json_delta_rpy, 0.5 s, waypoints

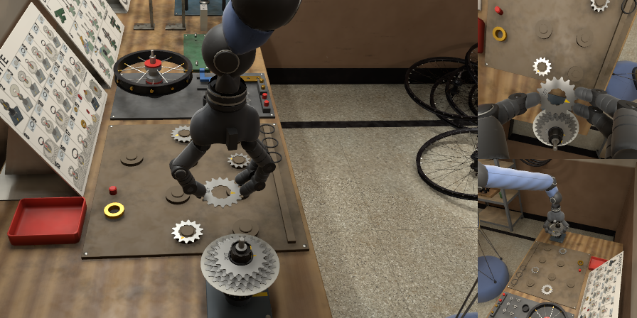R 678 -550 148, 1 -2 -100, -87 49 -1, 56, tips 0 -40 165, 15 38 166, -15 38 166. Base. Camera 1137 -88 728, -58 -54 -62, -70 71 4

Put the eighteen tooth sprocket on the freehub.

{"arm": {"position": {"x": 49.1, "y": 92.8, "z": 13.1}, "rotation": {"roll": 0.1, "pitch": -0.5, "yaw": 7.8}, "grip": 0.27, "thumb": {"thumb_x": 0.0, "thumb_y": 8.0, "thumb_z": -2.5}, "index": {"index_x": 0.0, "index_y": -5.9, "index_z": -1.5}, "middle": {"middle_x": 0.0, "middle_y": -5.9, "middle_z": -1.5}}}
